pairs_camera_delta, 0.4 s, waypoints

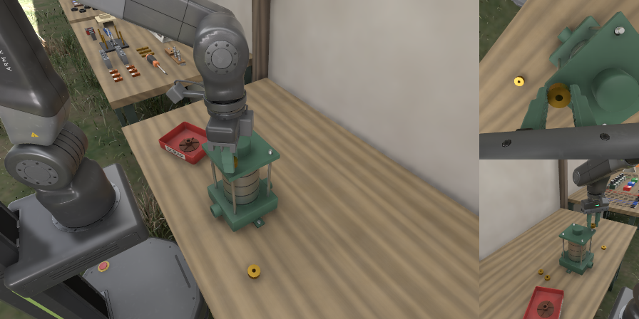R -18 2 536, 4 72 69, 16 -69 71, 26. Camera 604, -4 -72 -70

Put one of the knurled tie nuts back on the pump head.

position x=+0 y=+2 z=+2 rotation rx=+0.4 ry=-0.3 rz=-0.3 grip=-26
